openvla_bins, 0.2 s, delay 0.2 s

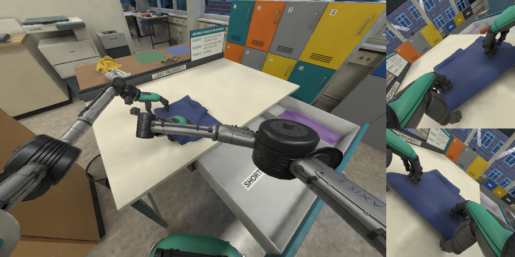R -64 21 573, 6 55 84, 65 -66 38, 62, tips 15 9 124, 21 85 125, 4 85 125, -13 86 122, -26 84 111. L -172 -83 673, 21 66 72, -85 49 -20, 61, tips 15 -9 124, 21 -85 126, 4 -85 125, -12 -86 122, -28 -87 109. Base. Head 6 36. Camera 1231, -2 -68 -73

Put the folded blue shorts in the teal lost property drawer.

128 128 128 128 128 128 165 127 128 129 128 128 128 128 128 128 128 128 128 128 128 128 128 128 128 128 128 128 163 128 128 128 128 128 128 128 128 128 128 128 128 128 128 128 128 128 128 128 128
